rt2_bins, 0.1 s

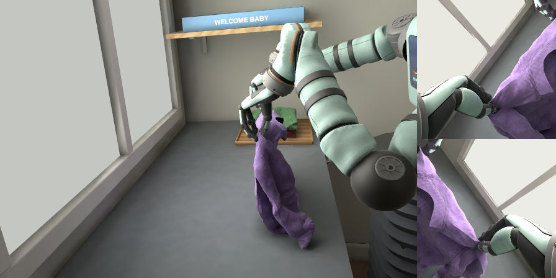R 477 -60 1026, -1 0 -100, 98 21 -1, 0, tips 13 33 105, 19 43 106, 5 43 106. L 477 183 1026, -1 0 -100, -99 17 1, 0, tips 13 -30 105, 19 -41 105, 4 -39 106. Base. Camera 406 958 1290, 21 -92 -32, -98 -20 -9

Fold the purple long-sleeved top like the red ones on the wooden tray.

0 137 128 121 128 128 128 255 128 128 128 128 128 128 128 128 128 137 128 121 128 128 128 255 128 128 128 128 128 128 128 128 128 128 128 128
